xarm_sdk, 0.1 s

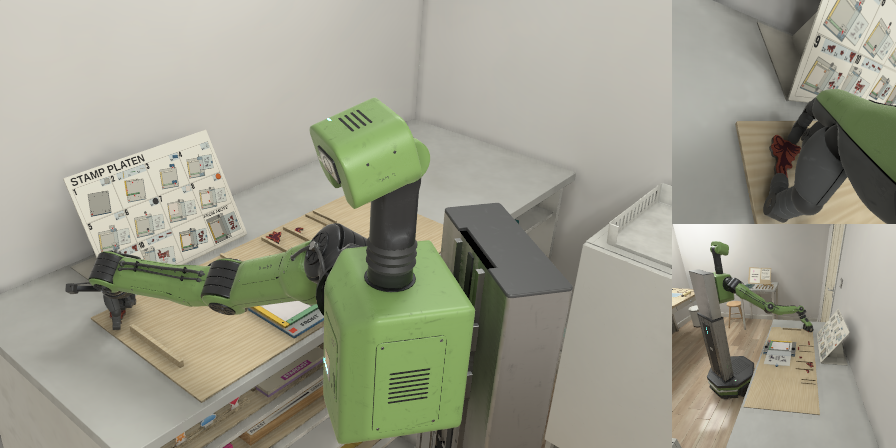R 469 -676 2, -1 0 -100, -9 -100 0, 24, tips 17 20 107, 16 74 107, 7 44 66, -10 42 59. Base. Camera 322 838 1067, -20 -85 -49, -98 22 2
arm.set_servo_cartesian([468.7, -676.1, 1.8, 180.0, 0.5, -5.2])
arm.set_gripper_position(212)
arm.move_thumb(16.6, 20.0, 106.6)
arm.move_index(16.5, 73.5, 107.1)
arm.move_middle(6.6, 44.2, 66.3)
arm.move_ring(-9.9, 42.2, 59.2)
base.move(0.0, 0.0, 0.0)

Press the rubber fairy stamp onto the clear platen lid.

arm.set_servo_cartesian([468.8, -676.2, 1.0, 179.9, 0.7, -5.3])
arm.set_gripper_position(78)
arm.move_thumb(16.6, 23.5, 105.7)
arm.move_index(17.0, 70.1, 106.3)
arm.move_middle(6.6, 44.2, 66.2)
arm.move_ring(-9.9, 41.4, 59.0)
